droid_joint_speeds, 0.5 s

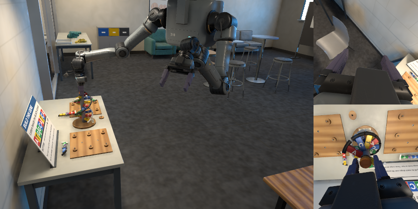R joints 27 34 20 46 -76 -71 -117, 471 -570 246, 0 -1 -100, 38 92 0, 42. L joints 14 12 2 123 -12 -89 26, 573 313 548, 73 18 -65, 24 -97 0, 94. Torso joints 706. Base. Camera 1301 844 854, -70 -59 -40, -66 75 4

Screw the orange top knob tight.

[0.05, 0.09, -0.21, -0.07, -0.05, 0.18, -0.72, 0.72, 0.00, 0.00, 0.00, 0.00, 0.00, 0.00, 0.00, 0.00, 0.000, 0.000, 0.000, 0.000]
